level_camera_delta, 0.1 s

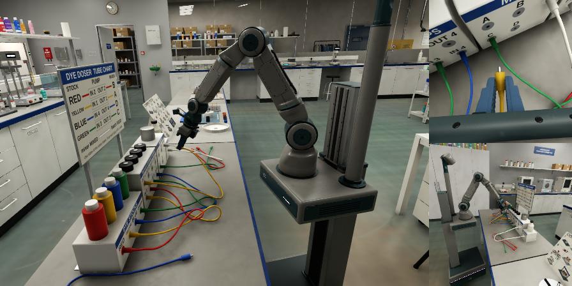R -174 434 1117, -42 89 16, 34 -1 94, 13. Base. Camera 599, -1 35 94, 100 3 0

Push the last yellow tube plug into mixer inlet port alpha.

R458528516499470500487 B500500500
